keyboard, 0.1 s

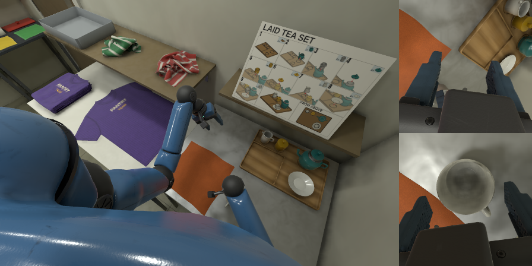R 153 804 165, 16 99 5, 30 0 -95, 93. L 70 627 451, 53 85 2, 85 -53 4, 59. Base. Head 19 57. Camera 883, 0 84 54, 100 0 0

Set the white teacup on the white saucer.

R> d3 f9
